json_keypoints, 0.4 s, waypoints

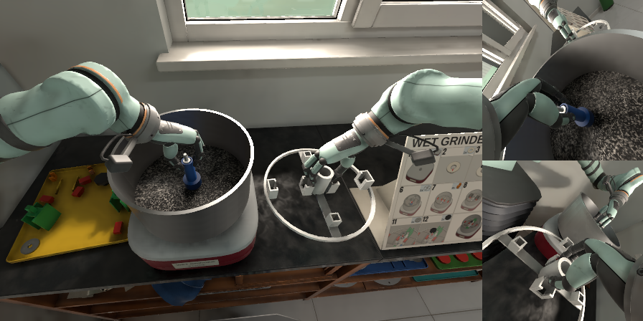R 407 -210 202, 0 0 -100, -1 100 0, 29, tips 13 19 104, 17 60 105, 3 60 105. L 445 73 230, 2 1 -100, -42 91 0, 16, tips 13 -24 104, 18 -52 105, 3 -53 106. Base. Camera 157 -8 560, 65 -7 -75, -8 -100 1
{"right": {"points": [407.6, -209.9, 322.2, 407.7, -234.2, 202.2, 407.3, -185.6, 202.2], "thumb": [13.0, 18.7, 104.2], "index": [17.4, 59.6, 105.3], "middle": [3.3, 60.1, 104.9]}, "left": {"points": [441.6, 72.2, 350.0, 437.0, 89.5, 230.0, 452.1, 57.1, 230.0], "thumb": [12.9, -23.8, 104.5], "index": [17.6, -51.6, 105.3], "middle": [3.4, -52.7, 105.8]}, "base": [0.0, 0.0, 0.000]}

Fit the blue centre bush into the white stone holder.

{"right": {"points": [407.4, -209.9, 322.6, 407.5, -226.9, 202.7, 407.2, -193.1, 202.6], "thumb": [14.3, 35.6, 99.9], "index": [16.9, 48.3, 102.2], "middle": [3.6, 53.7, 103.2]}, "left": {"points": [441.4, 71.8, 343.1, 440.3, 82.0, 223.1, 448.7, 63.8, 223.2], "thumb": [13.8, -41.9, 98.4], "index": [17.5, -42.4, 102.3], "middle": [3.2, -45.6, 102.5]}, "base": [0.1, -0.1, 0.000]}
